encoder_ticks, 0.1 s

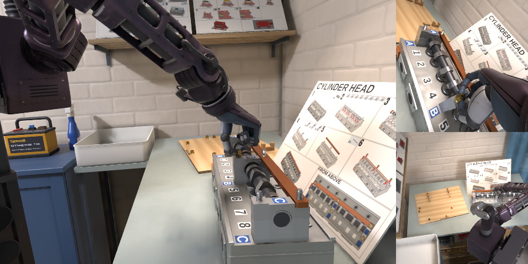R joints 57 124 -95 113 83 -18 17, 238 -535 133, 0 0 -100, 94 -34 0, 3, tips 11 28 90, 20 48 92, 5 38 58, -8 35 52, -18 33 48. Torso joints 694. Base. Camera -203 -811 294, 74 64 -21, 65 -76 -5
2702,3459,972,3334,2987,1848,2242,3,11,28,90,20,48,92,5,38,58,-8,35,52,-18,33,48,694,0,0,2048

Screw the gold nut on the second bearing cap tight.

2702,3459,971,3335,2984,1848,2245,1,16,34,87,17,43,89,5,38,58,-8,35,52,-18,33,48,694,0,0,2048
